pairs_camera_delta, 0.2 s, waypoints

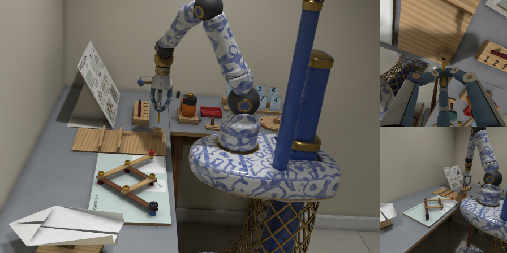R -123 -74 1943, -10 91 41, 8 -40 91, 3, tips 0 -9 146, 8 4 146, -8 5 146. Base. Camera 862, 10 -91 -40

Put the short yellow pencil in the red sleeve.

position x=+1 y=-4 z=-8 grip=-3 thumb thumb_x=+0 thumb_y=+7 thumb_z=-4 index index_x=-10 index_y=-6 index_z=-5 middle middle_x=+10 middle_y=-5 middle_z=-6 | base forward=+0 left=+0 turn_left=+0.0
